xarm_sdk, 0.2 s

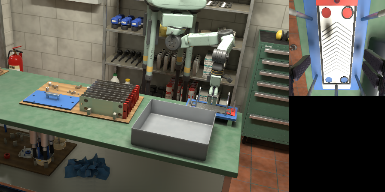R 799 100 105, 1 1 -100, 92 -40 0, 105. Base. Camera 2413 -536 870, -90 14 -42, 13 99 7
arm.set_servo_cartesian([799.4, 100.2, 105.4, 179.8, -0.5, 66.5])
arm.set_gripper_position(741)
base.move(0.0, 0.0, 0.0)

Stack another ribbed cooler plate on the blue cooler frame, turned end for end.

arm.set_servo_cartesian([798.5, 99.8, 147.4, 180.0, -0.5, 66.5])
base.move(-0.1, -0.2, 0.0)
